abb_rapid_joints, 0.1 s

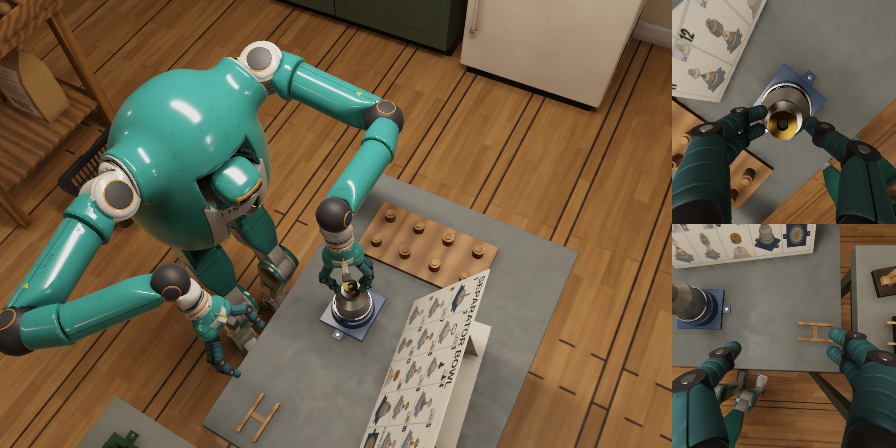R joints 53 88 -30 133 -103 75 -43, 432 -270 199, 47 13 -87, 25 -97 0, 97, tips 0 -57 146, 12 57 146, -12 57 146. L joints 89 34 -64 94 -105 90 -57, 489 -4 137, 18 -8 -98, -69 -72 -7, 40, tips 0 30 145, 12 -26 146, -12 -29 147. Torso joints 473. Base. Camera 950 -455 1397, -40 37 -84, 76 65 -7
T_ROB_R: MoveAbsJ [53.5,87.7,-30.4,133.4,-102.6,75.1,-42.7], vmax, fine, tool0;
T_ROB_R: g_MoveTo 97.2;
T_ROB_R: Set_thumb [0.0,-57.5,146.0];
T_ROB_R: Set_index [11.5,56.7,146.4];
T_ROB_R: Set_middle [-11.5,56.8,146.4];
T_ROB_L: MoveAbsJ [89.2,33.8,-63.5,94.4,-104.8,90.1,-57.3], vmax, fine, tool0;
T_ROB_L: g_MoveTo 39.8;
T_ROB_L: Set_thumb [0.0,29.7,145.1];
T_ROB_L: Set_index [11.5,-25.8,145.9];
T_ROB_L: Set_middle [-11.5,-28.6,147.0];
Set_torso [473.2];
Set_base [0.0,0.0,0.0];

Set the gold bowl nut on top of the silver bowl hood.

T_ROB_R: MoveAbsJ [53.4,87.8,-30.3,133.4,-102.5,75.1,-42.8], vmax, fine, tool0;
T_ROB_R: g_MoveTo 97.1;
T_ROB_R: Set_thumb [0.0,-57.7,145.9];
T_ROB_R: Set_index [11.5,57.3,147.1];
T_ROB_R: Set_middle [-11.5,57.0,147.1];
T_ROB_L: MoveAbsJ [91.0,30.9,-63.9,87.2,-100.1,93.7,-61.0], vmax, fine, tool0;
T_ROB_L: g_MoveTo 45.2;
T_ROB_L: Set_thumb [0.0,30.6,146.0];
T_ROB_L: Set_index [11.5,-31.8,146.9];
T_ROB_L: Set_middle [-11.5,-29.8,147.0];
